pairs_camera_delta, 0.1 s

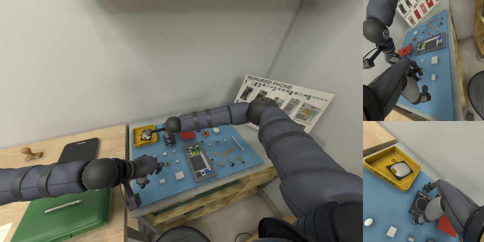R -78 93 685, 0 72 69, -32 -66 69, 87, tips 15 -3 125, 24 99 126, 6 99 126, -9 40 66, -21 39 60. L -112 223 473, 1 73 68, -67 51 -55, 17, tips 17 -24 106, 17 -69 108, 6 -44 74, -10 -40 66, -21 -39 59. Base. Camera 1454, 0 -73 -68

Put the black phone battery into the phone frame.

R: position x=+0 y=+6 z=+6 rotation rx=+0.0 ry=-0.1 rz=+0.0 grip=-8 thumb thumb_x=+0 thumb_y=+8 thumb_z=+0 index index_x=+0 index_y=-5 index_z=+0 middle middle_x=+0 middle_y=-5 middle_z=+0 ring ring_x=+0 ring_y=+0 ring_z=-2 little little_x=+0 little_y=+1 little_z=-1 | L: position x=+0 y=+0 z=+0 grip=+1 thumb thumb_x=+0 thumb_y=+0 thumb_z=+1 index index_x=-1 index_y=+0 index_z=+0 middle middle_x=+0 middle_y=+0 middle_z=+0 ring ring_x=+0 ring_y=+0 ring_z=+0 little little_x=+0 little_y=+0 little_z=+0 | base forward=+0 left=+0 turn_left=+0.0
